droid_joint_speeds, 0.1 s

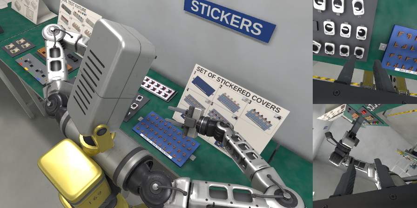R joints 103 62 -116 122 2 43 -150, 322 -49 228, -20 97 -14, -66 -24 -71, 38. L joints 126 54 -126 129 -77 73 -114, 338 205 126, 0 0 -100, -2 -100 0, 35. Torso joints 376. Base. Camera -105 -349 899, 49 42 -76, 65 -76 0

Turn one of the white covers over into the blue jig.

[-1.41, -0.22, 0.88, -0.15, 0.26, -0.08, -0.45, 0.65, -0.61, 0.23, 0.13, 0.09, -0.59, -0.04, 0.10, 0.68, 0.008, 0.000, 0.000, 0.00]
